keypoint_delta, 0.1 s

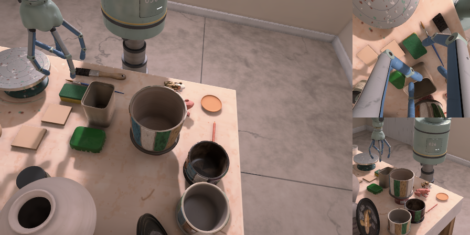R -285 526 537, 0 100 0, 100 0 -9, 99, tips 0 27 158, 45 -14 192, 41 57 192, -41 57 192, -44 -14 192. Camera 691, 12 81 57, 99 -15 0

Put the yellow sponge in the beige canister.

R500500500492500501508500499t500514491i500501500m500500500r500500500l500500500
